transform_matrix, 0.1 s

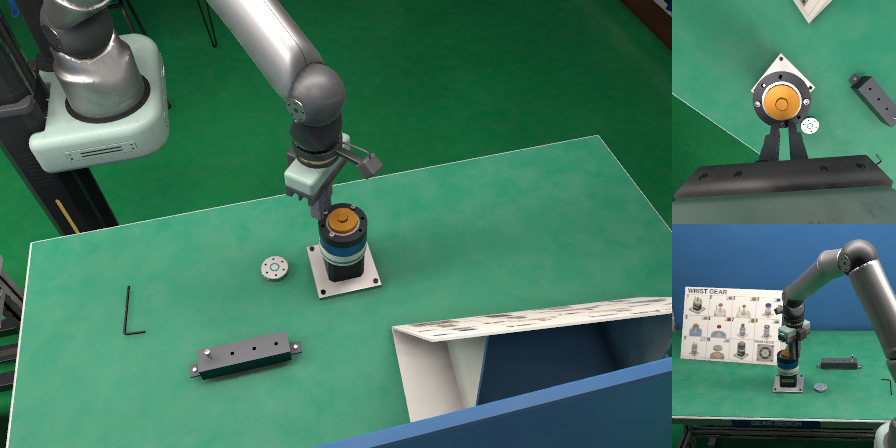R 385 -411 146, 0 0 -100, -68 -74 0, 12. Camera 291 -962 827, 13 60 -79, 97 -23 -2
matrix: 0.736 -0.677 -0.001 0.385 -0.677 -0.736 0.003 -0.411 -0.003 -0.001 -1.000 0.146; gripper: 0.012

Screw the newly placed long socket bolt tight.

matrix: 0.962 -0.274 -0.003 0.384 -0.274 -0.962 0.002 -0.413 -0.003 -0.001 -1.000 0.146
